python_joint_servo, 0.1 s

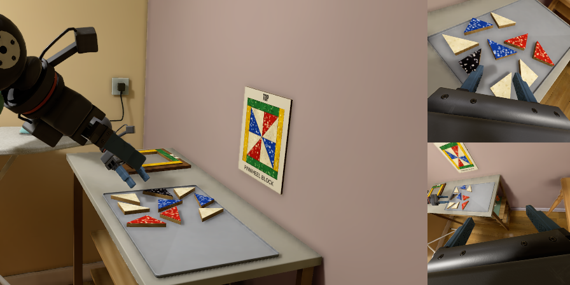R joints -6 76 65 124 -75 93 17, 466 -568 372, 74 32 -60, 31 -94 -12, 110. L joints 106 58 -106 124 -101 37 23, 727 121 66, 47 -59 -66, -78 -62 0, 63. Torso joints 465. Base. Camera 311 -1188 540, 44 87 -24, 90 -44 7
right.servo_j([-0.097, 1.331, 1.130, 2.156, -1.313, 1.623, 0.301])
right.gripper.move(0.110)
left.servo_j([1.859, 1.004, -1.843, 2.167, -1.767, 0.642, 0.400])
left.gripper.move(0.063)
torso.move(0.465)
base.move(0.000, 0.000, 0.000)

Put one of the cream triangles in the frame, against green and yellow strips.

right.servo_j([-0.098, 1.326, 1.130, 2.160, -1.315, 1.623, 0.300])
left.servo_j([1.845, 0.939, -1.827, 2.232, -1.966, 0.710, 0.681])
torso.move(0.468)
